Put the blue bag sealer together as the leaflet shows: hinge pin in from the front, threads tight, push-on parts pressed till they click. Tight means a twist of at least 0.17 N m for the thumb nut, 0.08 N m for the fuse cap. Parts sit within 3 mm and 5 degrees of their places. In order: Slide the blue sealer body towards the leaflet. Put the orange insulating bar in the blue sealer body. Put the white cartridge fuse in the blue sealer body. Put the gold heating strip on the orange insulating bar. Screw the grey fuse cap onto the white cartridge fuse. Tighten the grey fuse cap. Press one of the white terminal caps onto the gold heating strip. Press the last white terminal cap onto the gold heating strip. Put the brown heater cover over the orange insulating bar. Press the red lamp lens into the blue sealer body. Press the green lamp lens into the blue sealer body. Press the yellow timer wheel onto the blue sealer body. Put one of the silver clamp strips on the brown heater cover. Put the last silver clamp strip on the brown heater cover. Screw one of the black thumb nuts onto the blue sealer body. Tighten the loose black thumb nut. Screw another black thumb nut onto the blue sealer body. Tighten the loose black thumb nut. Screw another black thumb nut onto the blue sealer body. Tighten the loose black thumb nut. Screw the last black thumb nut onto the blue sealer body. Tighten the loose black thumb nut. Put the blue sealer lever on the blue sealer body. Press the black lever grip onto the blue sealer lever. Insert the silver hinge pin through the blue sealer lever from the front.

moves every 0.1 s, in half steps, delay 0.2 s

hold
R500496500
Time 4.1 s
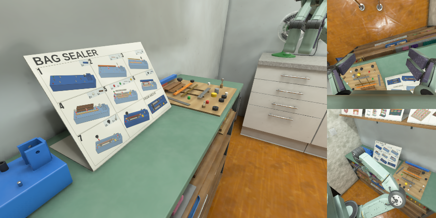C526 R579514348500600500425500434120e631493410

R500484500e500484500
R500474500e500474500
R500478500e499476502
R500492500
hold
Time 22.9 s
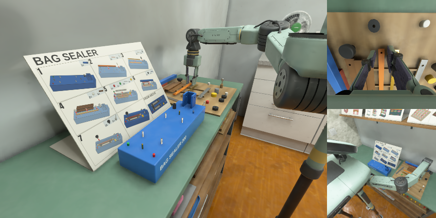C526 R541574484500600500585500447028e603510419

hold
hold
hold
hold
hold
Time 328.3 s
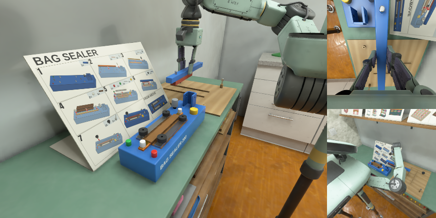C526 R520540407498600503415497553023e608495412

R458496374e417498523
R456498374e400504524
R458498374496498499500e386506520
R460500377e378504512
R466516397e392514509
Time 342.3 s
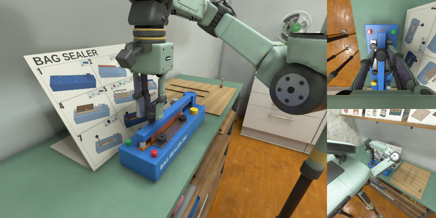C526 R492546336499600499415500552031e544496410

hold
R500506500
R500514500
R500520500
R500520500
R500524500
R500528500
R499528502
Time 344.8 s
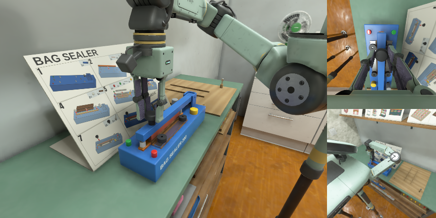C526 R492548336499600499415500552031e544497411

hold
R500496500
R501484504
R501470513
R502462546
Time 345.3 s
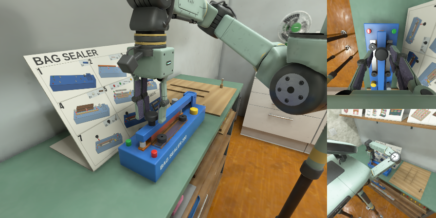C526 R492547337499600499415500552042e545497411

R504464582
R507478608501500498500
R507494608
R506502583
R503502555
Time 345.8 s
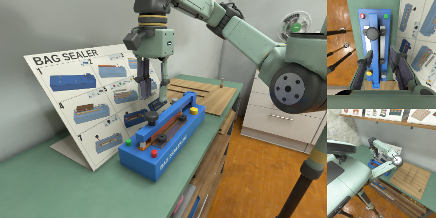C526 R493540355500600499415500552042e559501417

R501500525
R500500508
hold
hold
B498499500
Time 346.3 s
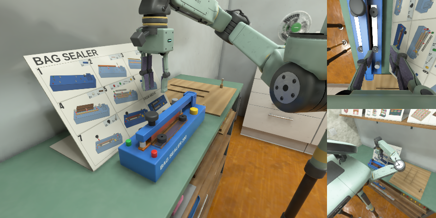C526 R494540365500600499415500552042e563503419

B494495500
B487489500
B481483500
B474478500
B469474500
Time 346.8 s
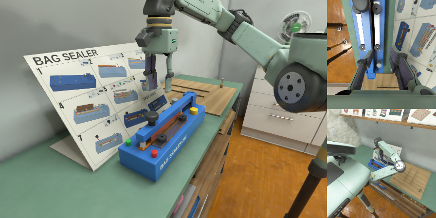C526 R500540366500600500415500552042e569503420

B463470500
B459465499
B456463499
B452460500
B449458500
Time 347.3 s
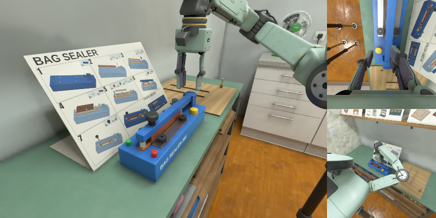C526 R525540370500600500415500552042e594503424

B449456500
B449457500
B448456500
B449457499
R500500500 B451459499
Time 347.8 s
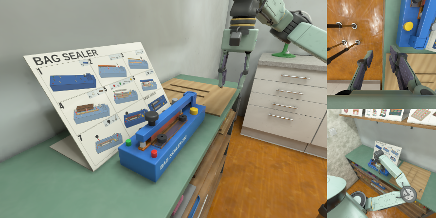C526 R560540375500600500415500552042e629503429

B455462500
B459465500
B464469500
B468473500
B474478500
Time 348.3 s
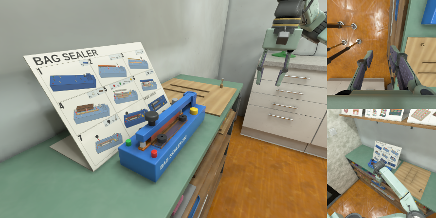C526 R590540380500600500415500552042e659503434

B480483500
B486489500
B493494500
hold
hold
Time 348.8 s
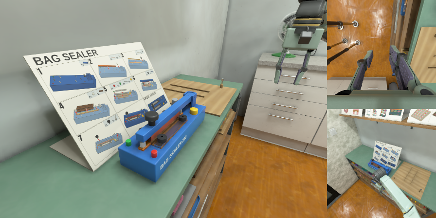C526 R603540382500600500415500552042e672503436

hold
hold
hold
hold
R497502512500506500485
R495502526500512500500
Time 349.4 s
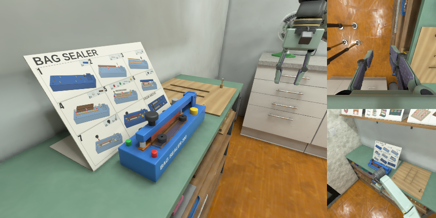C526 R603540382500600500415500552042e672503436

R490504549500524500500
R484506572500536500500
R480510596500548500500
R478510610500554500500
R477512620500558500500
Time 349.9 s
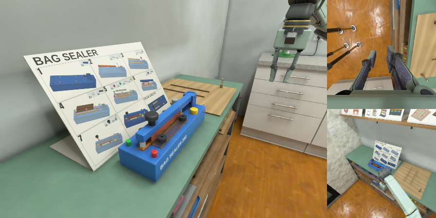C526 R600541395500600499427500569027e677504437

R475510620502558501500
R475510620502560501500
R475510620502560501500
R474512622502560501500
R473512619502558501500
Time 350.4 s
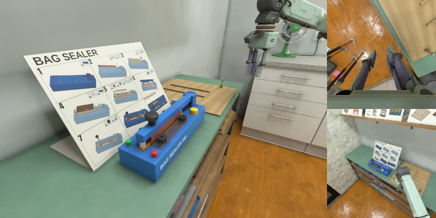C526 R593544426500600499473501596027e680504437

R473510619502558501500
R474510617502560501500
R473510619504560501500
R475514611504554501500
R480528586504542501500
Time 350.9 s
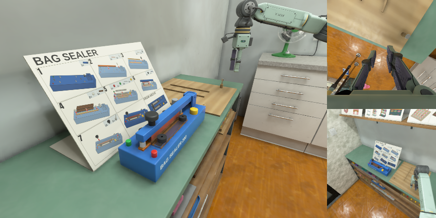C526 R587547457500600498526502596027e671505436

R486544556502528501500
R491546526502514501500
R495536509
R498518499
R500506500502500501500
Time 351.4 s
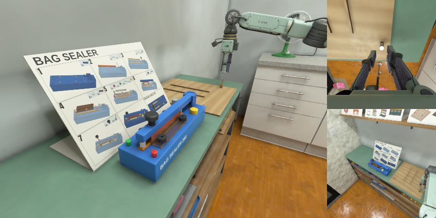C526 R583556474500600498552501585027e663510436

hold
hold
hold
hold
R501514498
R501528498
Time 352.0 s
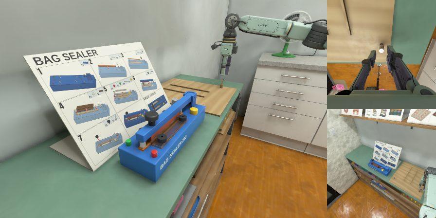C526 R583557474500600499552501585027e664510436

R501538498
R500534500502502501500
R500522500
R500506500500500500500
hold
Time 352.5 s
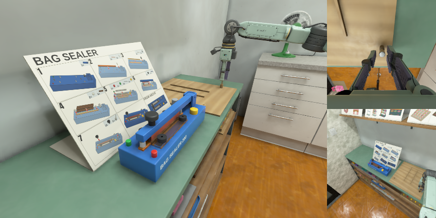C526 R583565474500600500553500585027e666514437

R500500500500500500473
hold
hold
hold
hold
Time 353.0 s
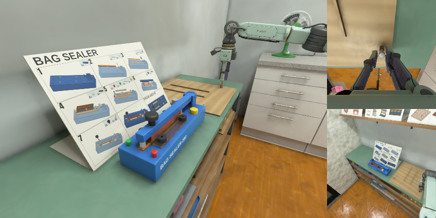C526 R583565474500600500553500585014e666514437

hold
hold
hold
hold
hold
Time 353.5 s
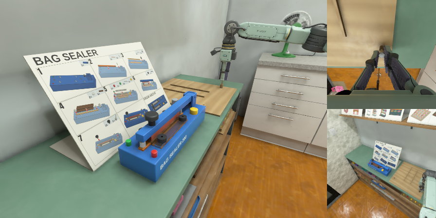C526 R583565474500600500553500585013e666514437

R500486500
R500468500
R500444500
R499428498
R495424480505500505500
R487430459510500515500
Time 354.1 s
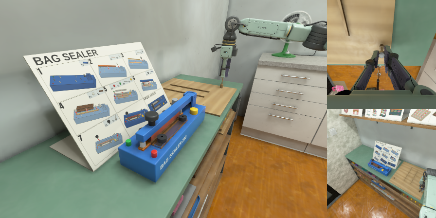C526 R583557474500600500553500585013e664509436

R478452430517500528500
R470480407519500534500
R467494389522498539500e583500508
R464496382525498544500e567504506
R463496378525500546500
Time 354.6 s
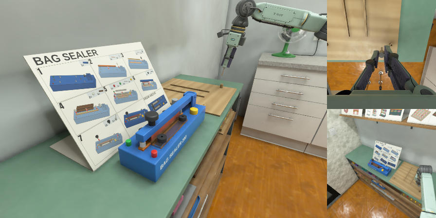C526 R578544457480597514553499585013e680503437

R461496377525500546500
R462500382525498544500
R463504380527498545500
R463506380528498543500e458502501
R463510378527498545500
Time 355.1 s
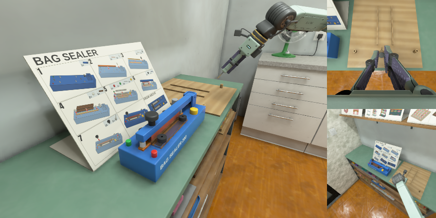C526 R569543426444575535553500585013e687500436

R464512384525500544500
R464514382525500544500
R465514380527500545500
R465514380528500543500e331522443
R464518397523500537500e339462406
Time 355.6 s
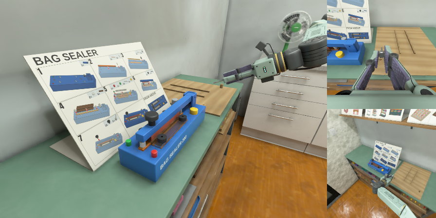C526 R560547394421537548552500585013e658506433

R464522419520500533500e359412372
R464520442516500525500e388418365
R462528473508500515500e426456401
R461534499502500507500e454480433
R469532514e477492464
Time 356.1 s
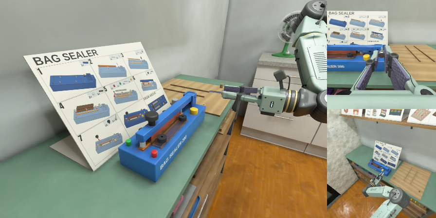C526 R550552372414502552552500586013e625493405

R480524511501500498500e487496480
R490512506e494498490
hold
hold
hold
